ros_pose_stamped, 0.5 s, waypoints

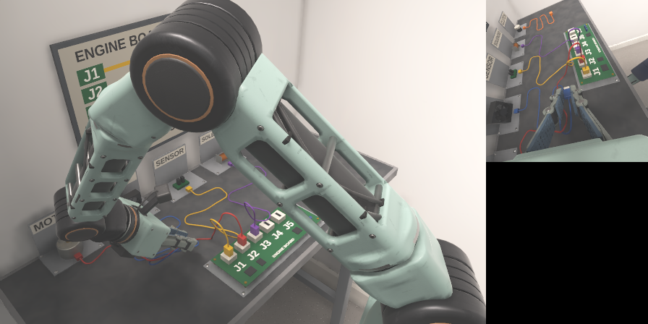R 471 -104 86, -9 -66 -74, -97 22 -8, 17. Camera 68 354 694, 41 -71 -57, -87 -49 -1
pose: {position: {x: 0.4709, y: -0.1037, z: 0.0858}, orientation: {x: 0.572, y: -0.738, z: 0.251, w: 0.257}}
gripper: {position: 0.0167}

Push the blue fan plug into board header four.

pose: {position: {x: 0.4407, y: -0.1453, z: 0.1696}, orientation: {x: 0.609, y: -0.770, z: 0.185, w: 0.056}}
gripper: {position: 0.0000}
